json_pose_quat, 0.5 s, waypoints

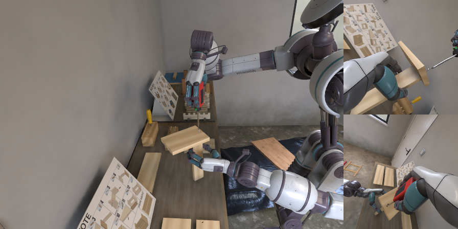R 558 128 1280, -2 0 -100, 41 91 -1, 36, tips 22 29 153, 30 84 154, 6 85 154. L 569 140 1034, 56 -83 9, -83 -56 -5, 48, tips 22 -23 153, 30 -92 154, 6 -92 155. Base. Camera 531 980 1704, 15 -86 -49, -99 -12 -9
{"right": {"position": [0.558, 0.128, 1.280], "rotation": [0.011, -0.209, -0.978, 0.004], "gripper": 0.036, "thumb": [0.022, 0.029, 0.153], "index": [0.030, 0.084, 0.154], "middle": [0.006, 0.085, 0.154]}, "left": {"position": [0.569, 0.140, 1.034], "rotation": [0.330, 0.588, -0.332, 0.660], "gripper": 0.048, "thumb": [0.022, -0.023, 0.153], "index": [0.030, -0.092, 0.154], "middle": [0.006, -0.092, 0.155]}, "base": [0.000, 0.000, 0.000]}

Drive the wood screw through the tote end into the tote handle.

{"right": {"position": [0.557, 0.131, 1.280], "gripper": 0.021, "thumb": [0.026, 0.067, 0.140], "index": [0.030, 0.056, 0.144], "middle": [0.007, 0.071, 0.149]}, "left": {"position": [0.569, 0.140, 1.030], "rotation": [0.327, 0.588, -0.334, 0.660], "gripper": 0.033, "thumb": [0.021, -0.064, 0.140], "index": [0.029, -0.064, 0.146], "middle": [0.006, -0.080, 0.152]}}
